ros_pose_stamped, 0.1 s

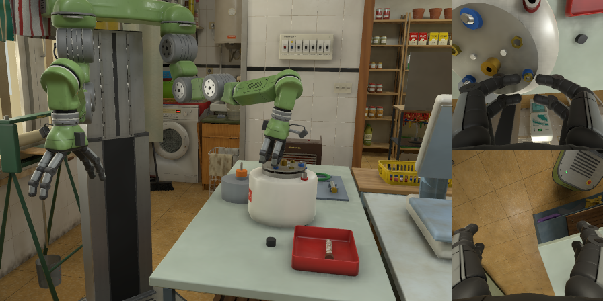R 511 -379 207, 0 -1 -100, -38 92 -1, 126, tips 19 -86 139, 18 86 140, -18 86 139, -18 -86 139. L 588 211 187, -16 -10 -98, 55 -84 0, 21, tips 19 19 130, 18 -18 130, -18 -18 130, -18 18 130. Base. Camera 1479 -674 503, -76 61 -21, 62 78 1
right_pose: {position: {x: 0.5109, y: -0.3791, z: 0.2067}, orientation: {x: 0.194, y: -0.981, z: 0.004, w: 0.001}}
right_gripper: {position: 0.1261}
right_thumb: {thumb_x: 0.0186, thumb_y: -0.0861, thumb_z: 0.1391}
right_index: {index_x: 0.0184, index_y: 0.0858, index_z: 0.1395}
right_middle: {middle_x: -0.0184, middle_y: 0.0859, middle_z: 0.1393}
right_ring: {ring_x: -0.0184, ring_y: -0.0863, ring_z: 0.1392}
left_pose: {position: {x: 0.5880, y: 0.2112, z: 0.1870}, orientation: {x: 0.954, y: 0.283, z: -0.092, w: 0.027}}
left_gripper: {position: 0.0208}
left_thumb: {thumb_x: 0.0187, thumb_y: 0.0185, thumb_z: 0.1300}
left_index: {index_x: 0.0184, index_y: -0.0182, index_z: 0.1302}
left_middle: {middle_x: -0.0184, middle_y: -0.0177, middle_z: 0.1303}
left_ring: {ring_x: -0.0184, ring_y: 0.0176, ring_z: 0.1302}
base: {forward: 0.0000, left: 0.0000, turn_left: 0.000}

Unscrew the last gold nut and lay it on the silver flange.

right_pose: {position: {x: 0.5110, y: -0.3790, z: 0.2066}, orientation: {x: 0.194, y: -0.981, z: 0.004, w: 0.001}}
right_thumb: {thumb_x: 0.0186, thumb_y: -0.0862, thumb_z: 0.1395}
right_index: {index_x: 0.0184, index_y: 0.0861, index_z: 0.1393}
right_middle: {middle_x: -0.0184, middle_y: 0.0862, middle_z: 0.1388}
right_ring: {ring_x: -0.0184, ring_y: -0.0860, ring_z: 0.1388}
left_pose: {position: {x: 0.5882, y: 0.2113, z: 0.1870}, orientation: {x: 0.954, y: 0.283, z: -0.092, w: 0.027}}
left_gripper: {position: 0.0119}
left_thumb: {thumb_x: 0.0187, thumb_y: 0.0137, thumb_z: 0.1300}
left_index: {index_x: 0.0184, index_y: -0.0143, index_z: 0.1302}
left_middle: {middle_x: -0.0184, middle_y: -0.0128, middle_z: 0.1303}
left_ring: {ring_x: -0.0184, ring_y: 0.0127, ring_z: 0.1302}
base: {forward: 0.0000, left: 0.0001, turn_left: 0.000}
